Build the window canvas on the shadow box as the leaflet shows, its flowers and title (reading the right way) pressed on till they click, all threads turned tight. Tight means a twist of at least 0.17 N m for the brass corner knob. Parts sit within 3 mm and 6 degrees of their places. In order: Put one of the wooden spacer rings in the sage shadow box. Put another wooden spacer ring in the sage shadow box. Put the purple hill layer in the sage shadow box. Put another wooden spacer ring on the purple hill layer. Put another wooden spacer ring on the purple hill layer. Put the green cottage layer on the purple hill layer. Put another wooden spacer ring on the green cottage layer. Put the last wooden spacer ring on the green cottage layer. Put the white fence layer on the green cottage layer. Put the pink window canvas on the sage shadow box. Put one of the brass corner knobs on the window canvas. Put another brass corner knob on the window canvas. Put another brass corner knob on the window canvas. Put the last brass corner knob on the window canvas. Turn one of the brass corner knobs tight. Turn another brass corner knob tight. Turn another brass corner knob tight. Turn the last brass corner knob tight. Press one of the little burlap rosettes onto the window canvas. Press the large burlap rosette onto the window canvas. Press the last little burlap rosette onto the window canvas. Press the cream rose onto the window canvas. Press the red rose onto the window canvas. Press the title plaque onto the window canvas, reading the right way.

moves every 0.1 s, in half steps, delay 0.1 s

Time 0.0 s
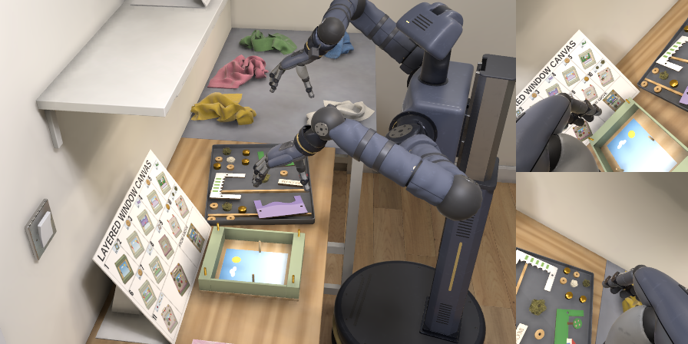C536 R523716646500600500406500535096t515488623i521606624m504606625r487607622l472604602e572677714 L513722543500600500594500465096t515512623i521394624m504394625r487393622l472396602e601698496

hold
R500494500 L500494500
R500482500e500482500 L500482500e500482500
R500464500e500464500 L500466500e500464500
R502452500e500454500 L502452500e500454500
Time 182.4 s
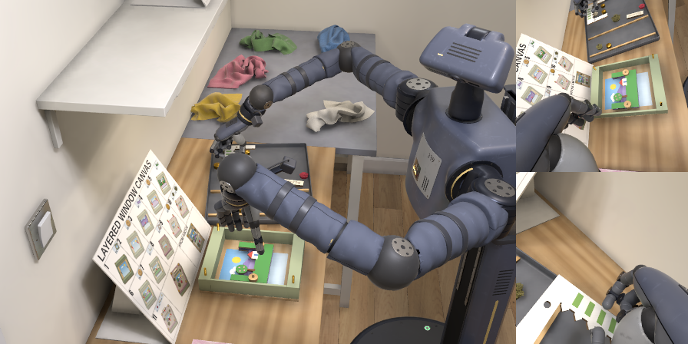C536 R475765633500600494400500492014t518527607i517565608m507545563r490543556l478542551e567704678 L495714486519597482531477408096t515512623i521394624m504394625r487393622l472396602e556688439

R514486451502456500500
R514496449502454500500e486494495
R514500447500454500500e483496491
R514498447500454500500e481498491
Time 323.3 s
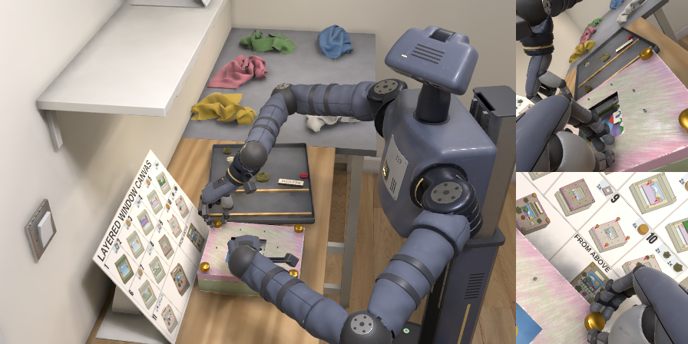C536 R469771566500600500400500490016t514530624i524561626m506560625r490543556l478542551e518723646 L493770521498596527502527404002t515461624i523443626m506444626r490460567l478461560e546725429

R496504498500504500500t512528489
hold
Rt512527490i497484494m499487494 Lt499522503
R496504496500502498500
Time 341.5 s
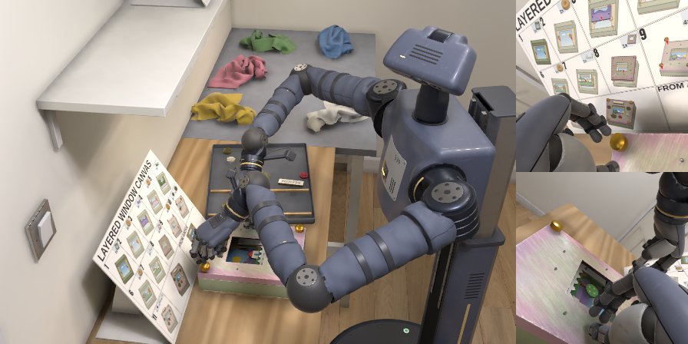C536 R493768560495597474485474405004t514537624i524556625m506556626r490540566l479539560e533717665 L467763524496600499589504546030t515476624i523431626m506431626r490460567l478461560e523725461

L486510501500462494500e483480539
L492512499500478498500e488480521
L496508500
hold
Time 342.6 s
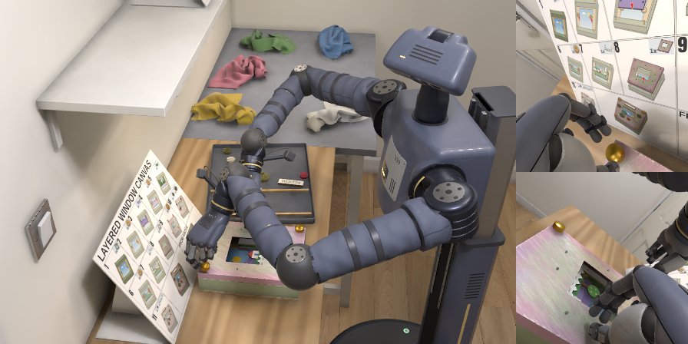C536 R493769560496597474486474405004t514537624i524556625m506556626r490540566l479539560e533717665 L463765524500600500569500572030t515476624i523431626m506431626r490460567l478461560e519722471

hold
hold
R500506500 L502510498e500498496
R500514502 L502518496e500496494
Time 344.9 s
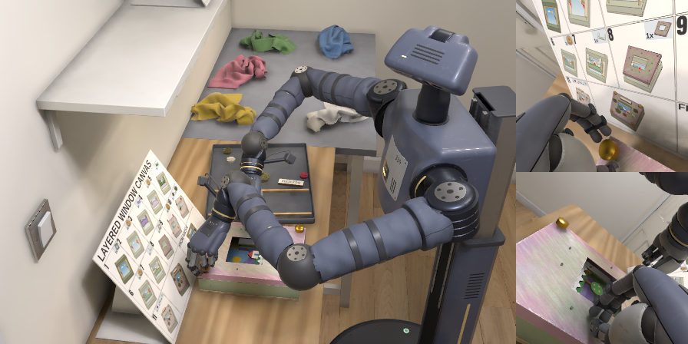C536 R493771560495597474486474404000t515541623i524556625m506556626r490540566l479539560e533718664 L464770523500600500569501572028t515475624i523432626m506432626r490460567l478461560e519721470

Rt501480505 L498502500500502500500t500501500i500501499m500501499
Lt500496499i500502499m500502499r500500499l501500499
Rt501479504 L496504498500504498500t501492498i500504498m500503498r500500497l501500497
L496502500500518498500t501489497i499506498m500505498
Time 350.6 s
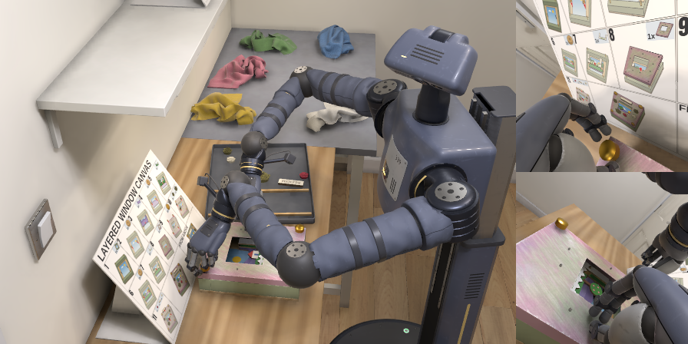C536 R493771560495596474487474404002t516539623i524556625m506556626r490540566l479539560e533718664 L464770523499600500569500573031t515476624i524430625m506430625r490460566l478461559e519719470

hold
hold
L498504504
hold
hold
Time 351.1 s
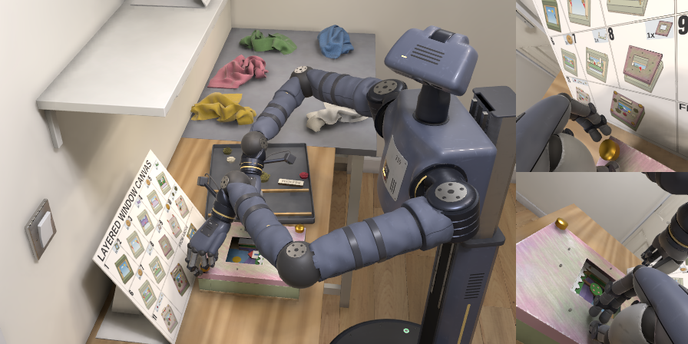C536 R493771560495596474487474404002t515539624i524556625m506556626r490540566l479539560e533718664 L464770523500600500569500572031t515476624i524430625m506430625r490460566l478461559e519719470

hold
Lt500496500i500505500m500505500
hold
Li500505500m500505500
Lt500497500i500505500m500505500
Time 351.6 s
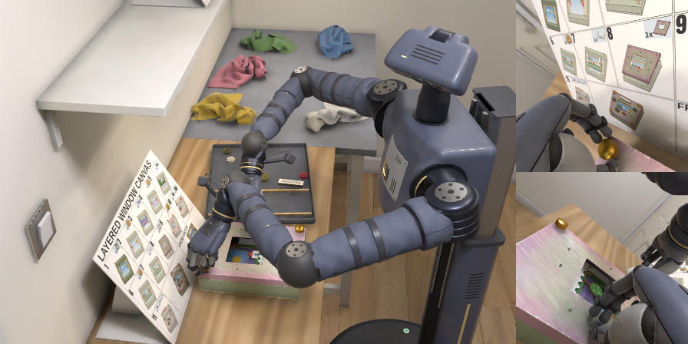C536 R493771560495596474487474404002t515539624i524556625m506556626r490540566l479539560e533718664 L464770523500600500569500572025t515474624i524434625m506433625r490460566l478461559e519719470

L496502502500502500500t500497500
Lt500500501i500501500
L498502502500504500500t500497499i499502499m500501499l501500500
L498502500500512500500t501492498i499504499m500503499r500500497l501500498
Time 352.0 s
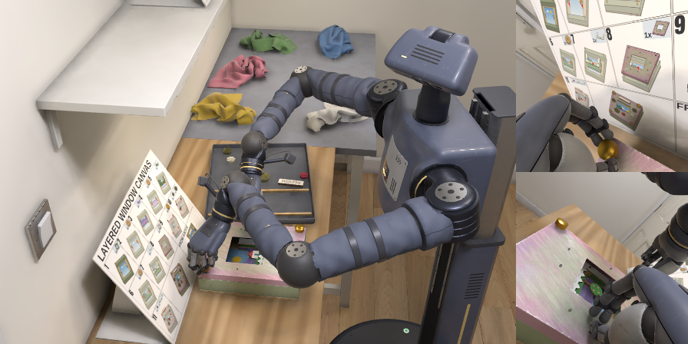C536 R493771560495596474487474404002t515539624i524556625m506556626r490540566l479539560e533718664 L464770523500600500570500572020t515472624i524437626m506437626r490460566l478461559e519719470

L496502500500538500500t501489497i499506498m500505498e509486463
L496502500500568498500r500500497l501500497
L498502500500588498500t501489497i499507498m500506498r500500497
L498502500500594500500r500500497l500500498e530484424
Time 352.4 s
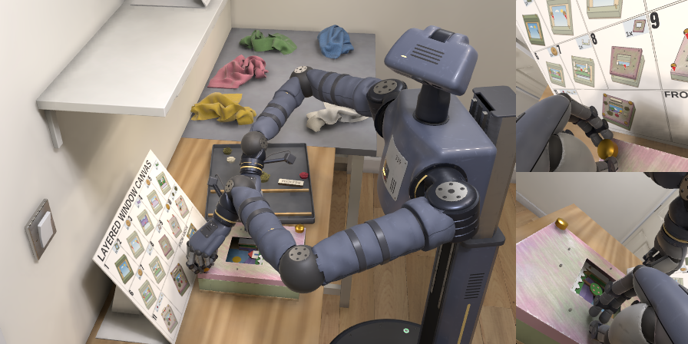C536 R493771560495596474487474404002t515539624i524556625m506556626r490540566l479539560e533718664 L464770523500600500586500550018t515471624i524438625m506438625r490460563l479461557e520717463

L498502502500596500500r500500497l500500498
L498502502502596500500t500490497r500500497l500500498
L498502502502590500500
L498502502502582500500t499490498r500499497l500499498
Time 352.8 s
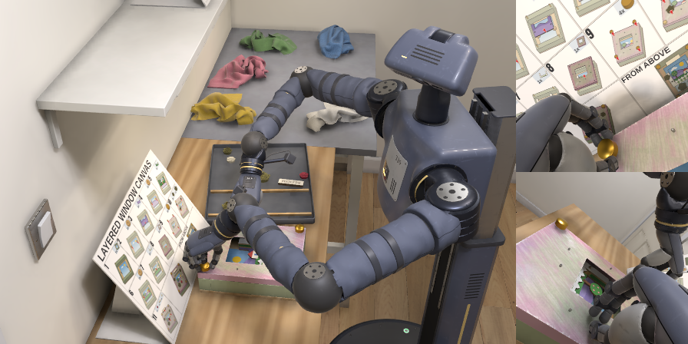C536 R493771560495596474487474404002t516539624i524556625m506556626r490540566l479539560e533718664 L464770523500600499598500483018t516471624i524438625m507438625r490460560l479460554e527715449

L496500502502572500500e509486483
L496500500502566500500
Rt500478504 L498502500500562500500t500489497i500505499r499499499l500499499
L498502500500562500500
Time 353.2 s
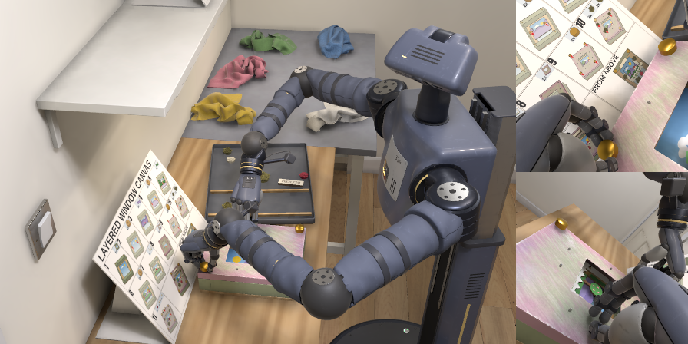C536 R493771560495596474487474404002t515539624i524556625m506556626r490540566l479539560e533718664 L464770524500600500575500434018t515471624i523438625m507438625r490459557l479459552e529712444

L496502502500562500500
L498502502500564498500r500498499l500499499
L498502502500570500500
L498502502500574500500
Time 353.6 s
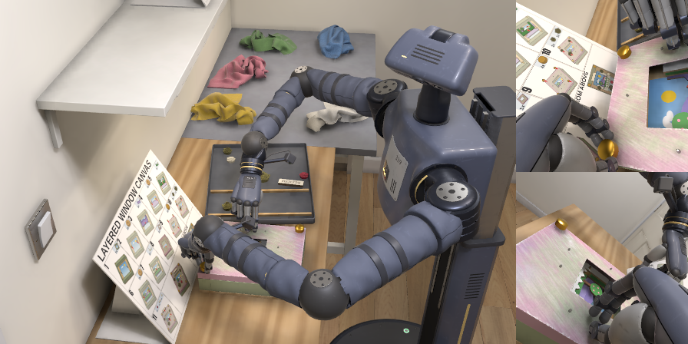C536 R493770560495596474487474404002t515539624i524556625m506556626r490540566l479539560e533718664 L464770523500600500538500408018t515471624i524438626m507438625r490458556l478458551e528716447

L498502502500574500500
L498502502500570500500
L498502502500560500500
L496502500498548500500
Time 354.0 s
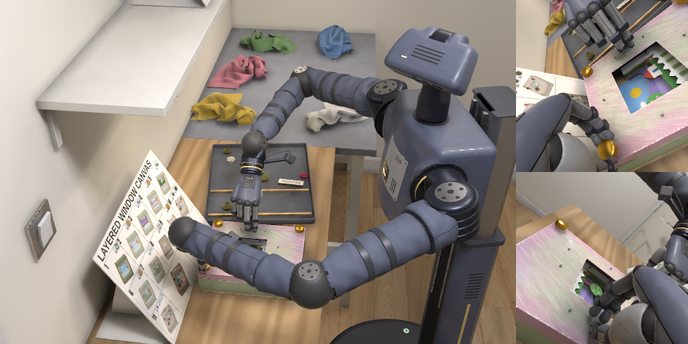C536 R493770560495596474487474404002t515539624i524556625m506556626r490540566l479539560e533718664 L464770524500600501487500401018t515471624i524438626m507438625r490457556l478458551e523719458

Rt501478503 L498502500498528500500
Le493490510
hold
Rt500477503
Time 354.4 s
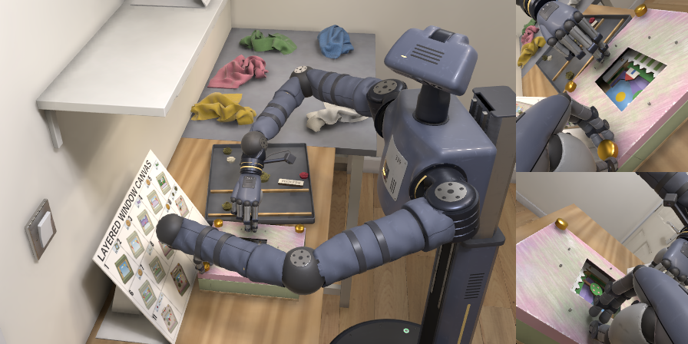C536 R493771560495596474487474404002t515539624i524556625m506556626r490540566l479539560e533718664 L464770524500600500465500407018t515471624i524439625m507438625r490457556l478458551e520718465

Lt501491498i499504499m500503499
Lt500497500i500501500m500501500
L496500500500498500500t500501500i500499500m500499500
L496500500500496500500t500502500i500498500m500498500
L496500500500490500500t500503500i500497500m500497500
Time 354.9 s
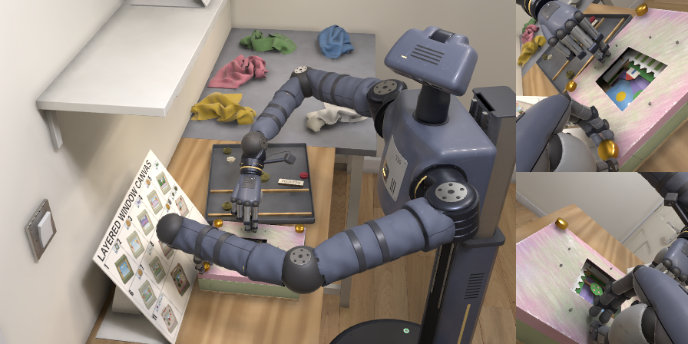C536 R493771560495596474487474404003t515539623i524556625m506556626r490540566l479539560e533718664 L464770524500600500466500406021t515473625i525437626m507437626r490457556l478458551e520718465

L498500500500474500500t500504500i500496500m500496500
L498500500500456500500t500504500i500493500m500494500r500502504l501502503
L498502500500442500500t500502500r500501504l501503504
L498502500500434500500i499497500r500502507l500501504e526494442
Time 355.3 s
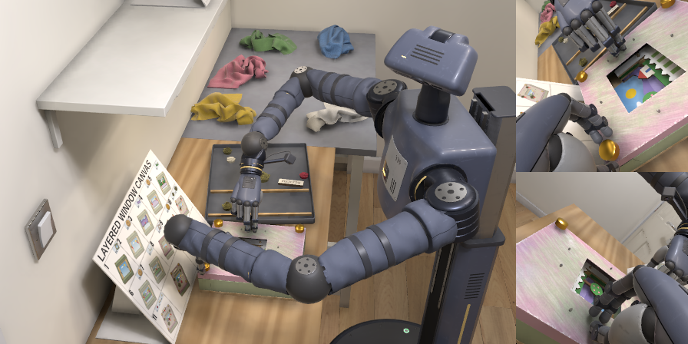C536 R493771560495596474487474404003t515539623i524556625m506556626r490540566l479539560e533718664 L464770524499600500488500401030t515477624i524431626m507431626r490458558l478459552e522718459

Rt500479504 L498502502500430500500l500501502
L496500502502428500500r500500503l500500502
Rt500480504 L498502502502432500500r500500502
Rt501481504 L498502500502436498500r500500502l500500502e512468473
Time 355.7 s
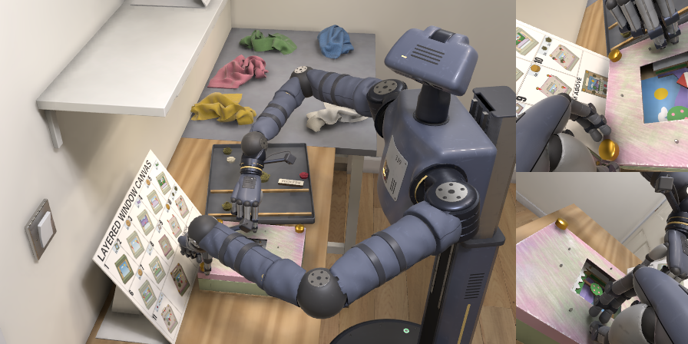C536 R493771560495596474487474404003t515539623i524556625m506556626r490540566l479539560e533718664 L464770524499600500539500408032t515477624i524430626m507430626r490459563l478460556e527716448

L498502500500440498500r500500502
Rt501482504 L496500500500442500500l500500502
L498502502500440500500r500500501
Rt501483505 L498502500500438500500l501500501
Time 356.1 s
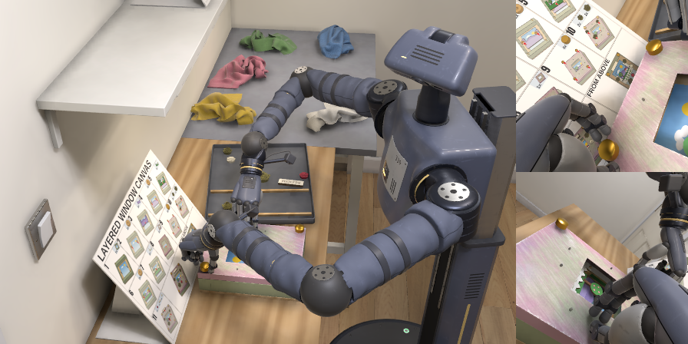C536 R493771560495596474487474404002t515539623i524556625m506556626r490540566l479539560e533718664 L464770523500600500574500433032t515477624i524430626m507430626r490459566l478460558e529710444

L496502502500432500500
Rt501483504 L496502502500424500500l501501501
L496502502500414498500
L496502500500406498500
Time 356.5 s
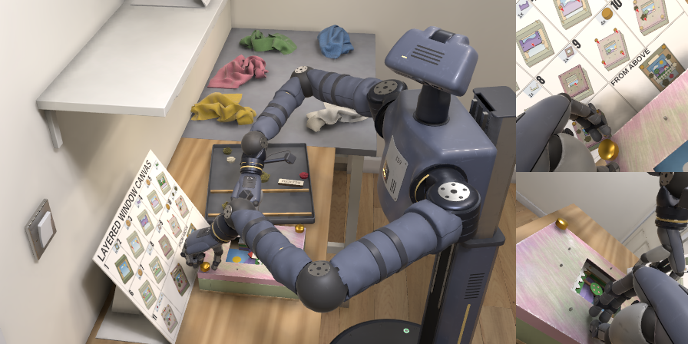C536 R493771560495596474486474404001t515540624i524556625m506556626r490540566l479539560e533718664 L464770523500600500598500479032t515477624i523430626m507430626r490460566l479461559e527711447

Rt501482504 L496504500500400500500e465508572
Rt501481504 L498506500498398500500
L498504500498404500500
Rt500481503 L498506502498418498500
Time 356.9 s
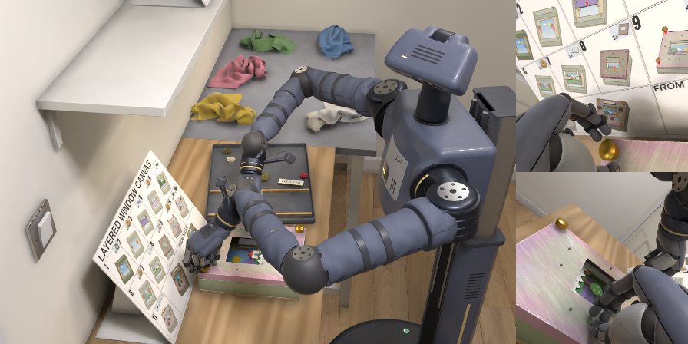C536 R493771560495596474486474404001t515540624i524556625m506556626r490540566l479539560e533718664 L464770523499600500587500549032t515477624i523430626m507430626r490460566l479461560e521713460

Rt500480503 L498506502498450498500
hold
Rt500479504 L498502498
hold
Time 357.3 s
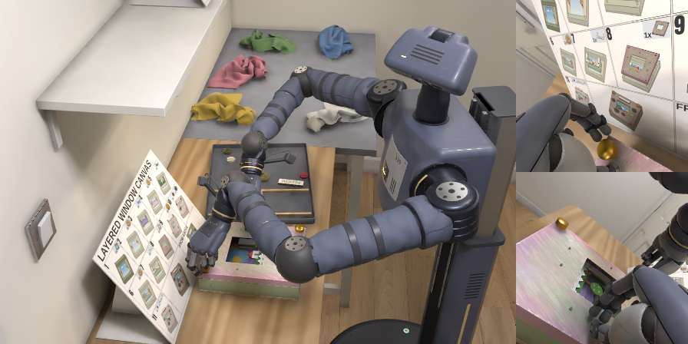C536 R493771560495596474486474404001t515540623i524556625m506556626r490540566l479539560e533718664 L464770524500600500569500572032t515477624i523430626m507430626r490460566l479461560e518716470

Rt500479504
hold
Lt500494500i500506500m500506500
hold
Lt500495500i500507500m500506500
Lt500495500i500505500m500504500
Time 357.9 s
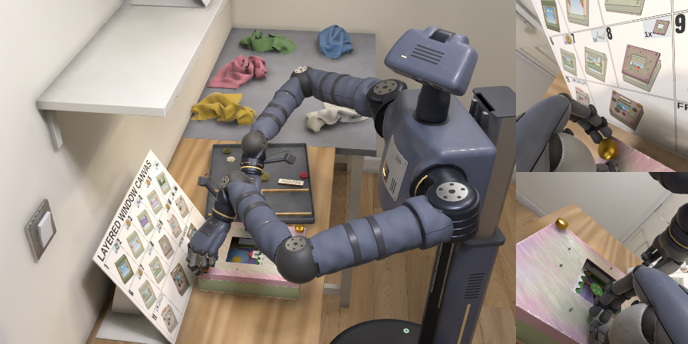C536 R493771560495596474487474404002t515539623i524556625m506556626r490540566l479539560e533718664 L464770523500600500569500572024t515473625i524434626m507434626r490460566l479461560e518716470

Lt500497499i500502499m500502499
Rt500480504 L496502500500502500500t501492498i499504498m499503498r500500498l500499498
L496504500500504500500t501489497i499505498m499505498r500500497l501500497
L496502500500504500500t501489497l501500497
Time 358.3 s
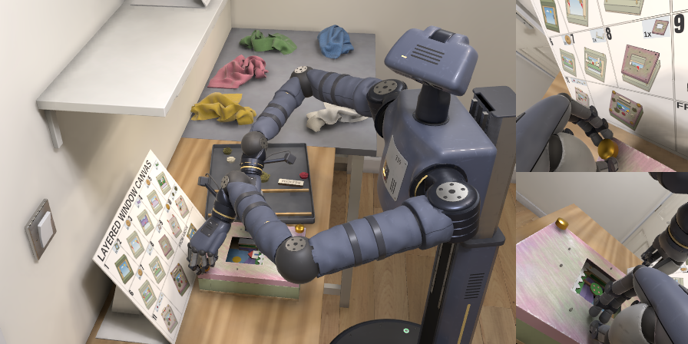C536 R493771560495596474486474404002t515540623i524556625m506556626r490540566l479539560e533718664 L464770523500600500570500572019t515471624i523437625m506437625r490460565l479461558e518716470

L498502500500522500500t501488497i500506499r500500497l501500497e503488480
L496502500500554498500m500505498r500500497
L496502500500582498500t500489497r500500497l500500498
L496502500502594500500r500500497l500500498e530486420
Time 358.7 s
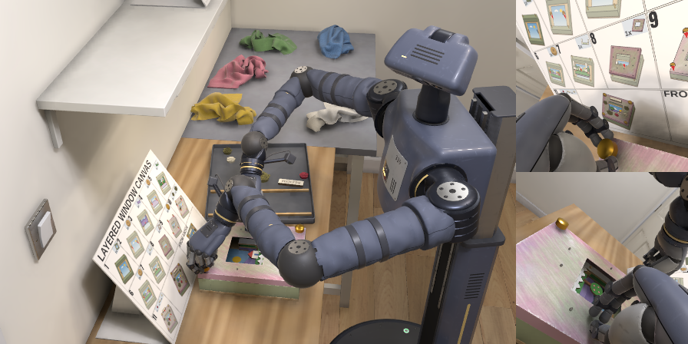C536 R493771560495596474487474404001t515540623i524556625m506556626r490540566l479539560e533718664 L464770524500600499586500550018t516470624i524438626m506437625r490460561l479461555e519714465

L496502500502598500500
L496502500500598500500r500499497l500499498
L496502500500592500500e530490446
L496502500502586500500
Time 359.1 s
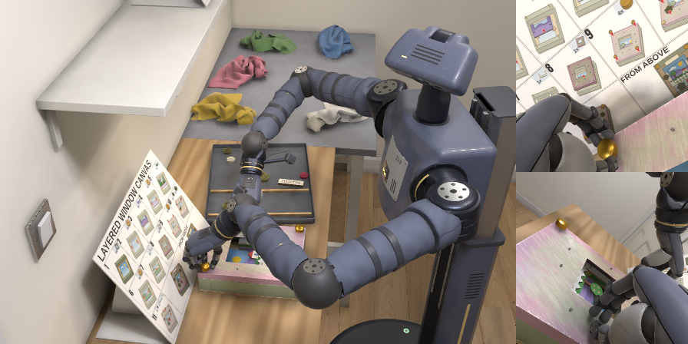C536 R493771560495596474487474404002t515539623i524556625m506556626r490540566l479539560e533718664 L464770523500600499598500482018t515470624i524438626m506438625r490459558l479460553e525712450

L496502500502578500500i498506498r499499498l500499499
L496502502502568500500
L496502502502562498500
L496502502502560498500r500498499l500499499
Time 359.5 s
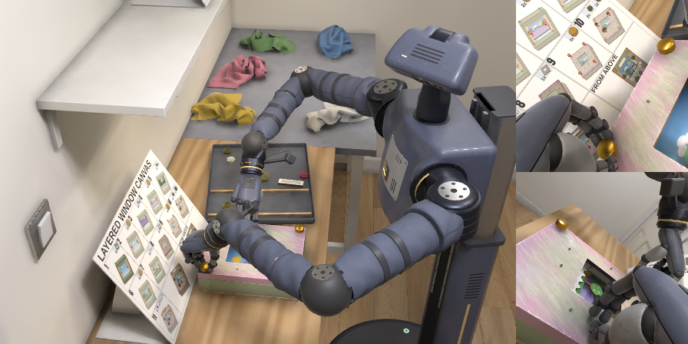C536 R493771560495596474486474404002t515539623i524556625m506556626r490540566l479539560e533718664 L464770523500600500575500434018t515470624i523438625m506438625r490458556l478459551e529710444

L496502502500560500500
L496502502500562500500
L496500502500568500500
L498502502500572500500
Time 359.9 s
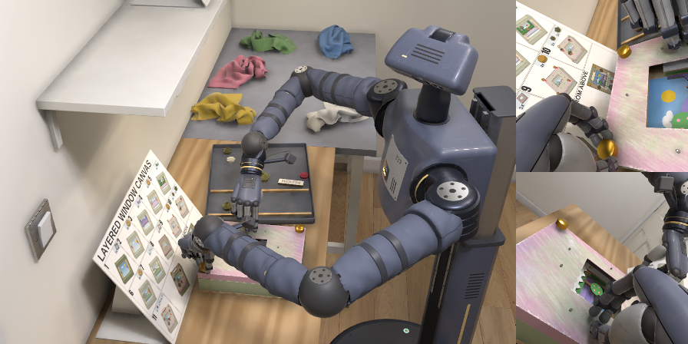C536 R493771560495597474487474404002t515539623i524556625m506556626r490540566l479539560e533718664 L464770523500600500539500408018t516471624i523438625m506438625r490457556l478458551e528714446

L498502502500574500500
L498500502500574500500e469504560
L498502502500566500500
L498502502500556500500
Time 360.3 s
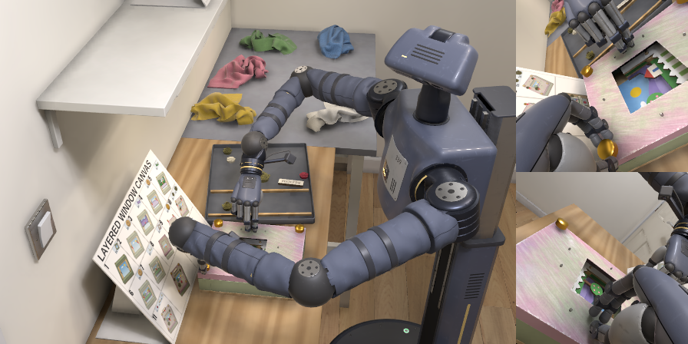C536 R493771560495597474487474404002t515539623i524556625m506556626r490540566l479539560e533718664 L464770523499600500487500401018t516471624i523438625m506438625r490457556l478458550e523717456

L498500502498538498500t498489497m501503499
L498500502498518498500
hold
hold
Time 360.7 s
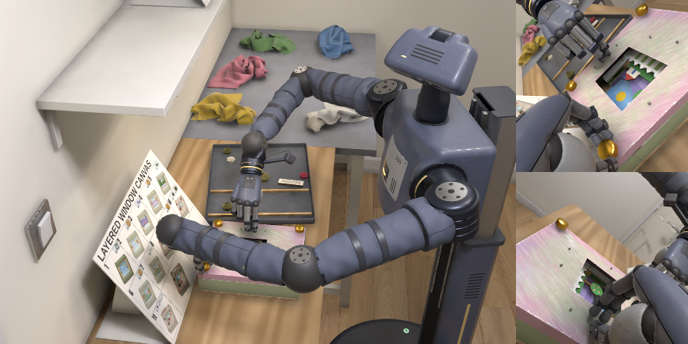C536 R493771560495597474486474404002t515540623i524556625m506556626r490540566l479539560e533718664 L464770524500600501465501406018t515471624i523438625m507438625r490457556l478458550e520717465

Lt499491498i500504499m500503499
L496502502498498500500t500497500i500501500m500501500
L496500502498496500500t500501500i500499500m500499500
L498500500500490500500t500502500i499498500m500498500
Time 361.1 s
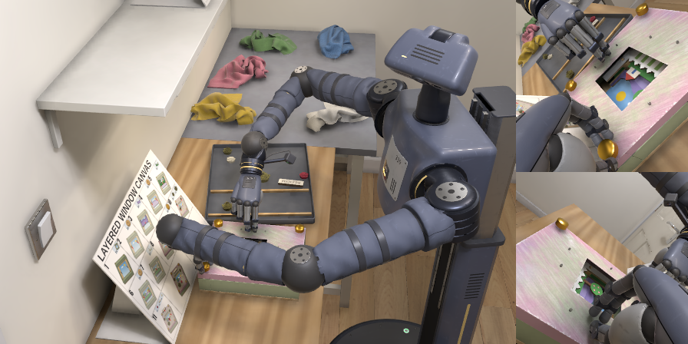C536 R493771560495597474486474404002t515539623i524556625m506556626r490540566l479539560e533718664 L464770524500600500466500406019t515472625i524437626m507437625r490457556l478458550e520717465

L498500500500474500500t500503500i499496500m500496500
L496500498500458500500t500503500i500495500m500495500
L496500498500442500500t500504500i500494500m500494500r500502504l500502504e524496442
L498502500500432500500t500502500l500501503
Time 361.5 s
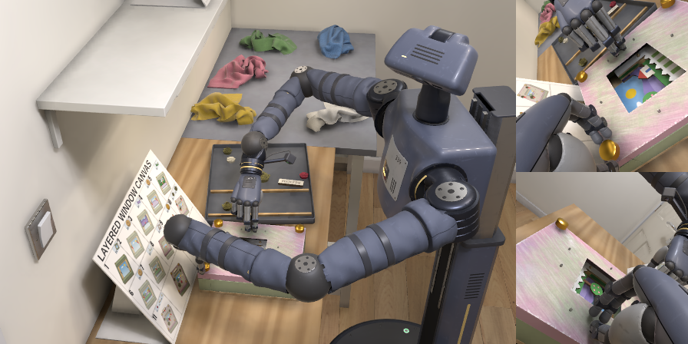C536 R493771560495596474486474404002t515540623i524556625m506556626r490540566l479539560e533718664 L464770524500600500488500401028t515475625i523433626m507433625r490457556l478458551e522717459

L498502500500428500500i500498500r500502507l501502505e526482444
L498502500502428500500r500500504l501501502
Rt500479504 L498502500502432500500r500500504l500500502
L498502500500438498500r500500502l500500502e512468475
